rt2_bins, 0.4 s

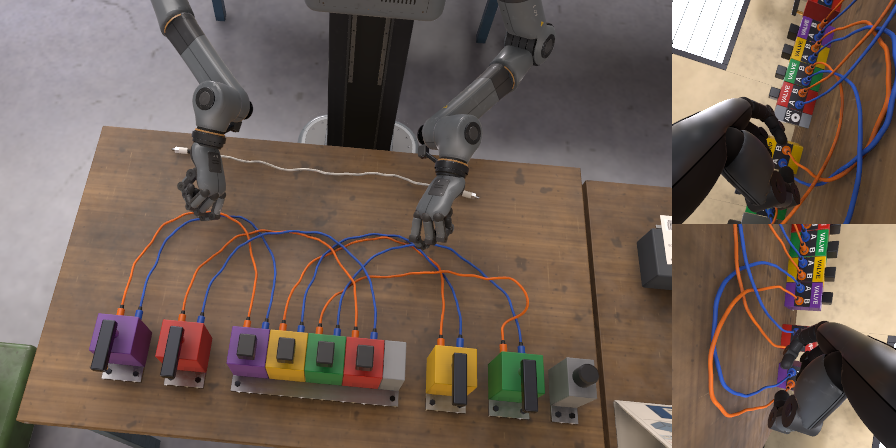R 517 -330 86, 45 -60 -66, 81 59 0, 15, tips 17 24 107, 26 68 109, 6 44 75, -13 40 67. L 544 170 86, 61 27 -75, -72 57 -38, 15, tips 17 -24 108, 26 -68 109, 6 -44 75, -13 -41 66. Base. Camera 1062 -5 1234, -43 -2 -90, -10 100 2

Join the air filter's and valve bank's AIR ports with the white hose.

0 60 102 122 149 112 47 215 128 128 128 128 128 128 128 128 128 128 128 128 64 161 122 144 139 199 214 128 128 128 128 128 128 128 128 128 128 128 128 128 128 128
